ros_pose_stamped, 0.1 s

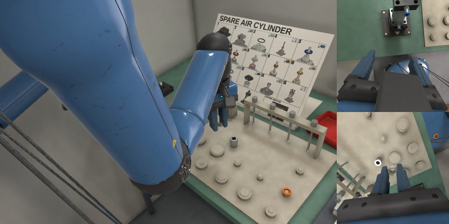R 458 -100 930, 0 -1 -100, -89 46 0, 21. L 354 205 954, 46 -20 -86, -39 -92 0, 80. Base. Camera -8 -416 1431, 53 58 -61, 64 -75 -15
right_pose: {position: {x: 0.4581, y: -0.1000, z: 0.9296}, orientation: {x: 0.519, y: -0.854, z: 0.002, w: 0.004}}
right_gripper: {position: 0.0206}
left_pose: {position: {x: 0.3539, y: 0.2049, z: 0.9543}, orientation: {x: 0.946, y: -0.191, z: 0.255, w: 0.053}}
left_gripper: {position: 0.0801}
base: {forward: 0.0000, left: 0.0000, turn_left: 0.000}

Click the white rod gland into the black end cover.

right_pose: {position: {x: 0.4660, y: -0.0478, z: 0.9544}, orientation: {x: 0.569, y: -0.823, z: -0.002, w: 0.004}}
right_gripper: {position: 0.0000}
left_pose: {position: {x: 0.3538, y: 0.2049, z: 0.9543}, orientation: {x: 0.946, y: -0.191, z: 0.255, w: 0.053}}
base: {forward: 0.0000, left: -0.0002, turn_left: 0.000}
